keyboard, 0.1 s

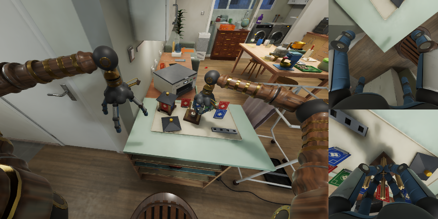R 269 589 571, 0 100 2, -92 -1 40, 10, tips 0 -14 179, 15 1 178, 0 16 178, -15 1 178. L -209 430 408, 0 100 0, 100 0 -5, 195, tips 0 110 179, 110 0 179, 0 -110 179, -110 0 179. Base. Camera 726, 0 70 71, 100 0 0

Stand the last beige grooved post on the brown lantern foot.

-
